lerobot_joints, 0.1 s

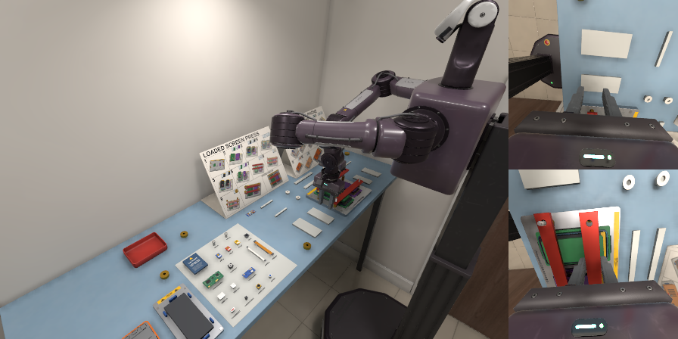R joints 90 23 -117 101 -63 -5 -102, 417 -76 77, 0 0 -100, 100 0 0, 27. L joints 89 31 -116 121 -67 -14 87, 329 101 91, 0 0 -100, 100 0 0, 34. Torso joints 846. Base. Camera -82 920 774, 61 -61 -51, -71 -70 -1
{"right_j1.pos": 90.5, "right_j2.pos": 22.7, "right_j3.pos": -117.1, "right_j4.pos": 101.3, "right_j5.pos": -63.4, "right_j6.pos": -5.0, "right_j7.pos": -102.5, "right_grip.pos": 25, "left_j1.pos": 89.5, "left_j2.pos": 31.3, "left_j3.pos": -116.1, "left_j4.pos": 121.1, "left_j5.pos": -67.1, "left_j6.pos": -13.8, "left_j7.pos": 87.1, "left_grip.pos": 31, "t1.pos": 846.4, "forward.pos": 0.0, "left.pos": 0.0, "turn_left.pos": 0.0}

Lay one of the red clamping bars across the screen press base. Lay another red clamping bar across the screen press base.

{"right_j1.pos": 90.3, "right_j2.pos": 21.6, "right_j3.pos": -116.7, "right_j4.pos": 100.8, "right_j5.pos": -63.8, "right_j6.pos": -4.9, "right_j7.pos": -101.8, "right_grip.pos": 17, "left_j1.pos": 89.5, "left_j2.pos": 31.3, "left_j3.pos": -116.1, "left_j4.pos": 121.1, "left_j5.pos": -67.1, "left_j6.pos": -13.8, "left_j7.pos": 87.1, "left_grip.pos": 31, "t1.pos": 846.3, "forward.pos": 0.0, "left.pos": 0.1, "turn_left.pos": 0.0}
